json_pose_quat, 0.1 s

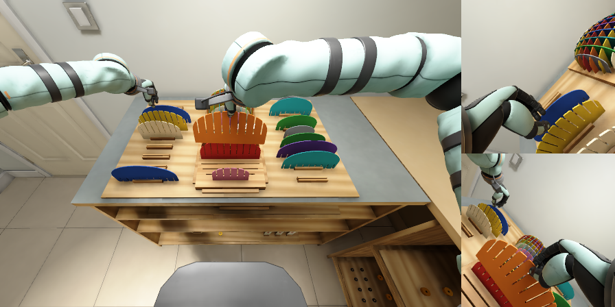R 480 1 1102, 13 5 -99, 98 11 14, 0, tips 15 38 101, 19 48 104, 5 46 102. L 668 282 1005, 12 0 -99, -99 0 -12, 10, tips 12 -27 104, 17 -50 105, 3 -49 105. Base. Head 0 45. Camera 136 1 1371, 62 0 -78, 0 -100 0
{"right": {"position": [0.480, 0.001, 1.102], "rotation": [0.032, 0.662, 0.746, 0.065], "gripper": 0.000, "thumb": [0.015, 0.038, 0.101], "index": [0.019, 0.048, 0.104], "middle": [0.005, 0.046, 0.102]}, "left": {"position": [0.668, 0.282, 1.005], "rotation": [0.042, -0.706, 0.706, -0.043], "gripper": 0.010, "thumb": [0.012, -0.027, 0.104], "index": [0.017, -0.050, 0.105], "middle": [0.003, -0.049, 0.105]}, "base": [0.000, 0.000, 0.000], "head": [0.001, 0.777]}

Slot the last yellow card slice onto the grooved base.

{"right": {"position": [0.480, 0.002, 1.091], "rotation": [0.056, 0.648, 0.756, 0.072], "thumb": [0.017, 0.052, 0.094], "index": [0.018, 0.039, 0.101], "middle": [0.004, 0.040, 0.099]}, "left": {"position": [0.668, 0.282, 0.993], "gripper": 0.016, "thumb": [0.012, -0.025, 0.104], "index": [0.017, -0.054, 0.105], "middle": [0.003, -0.054, 0.105]}, "head": [-0.001, 0.776]}
